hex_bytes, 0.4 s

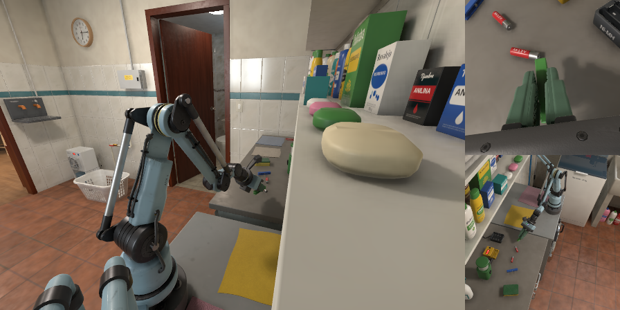R 118 413 701, 54 64 54, 71 0 -70, 13. Camera 477, 0 35 94, 100 0 0

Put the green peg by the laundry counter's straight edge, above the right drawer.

87F5AA8108DE800748ECB
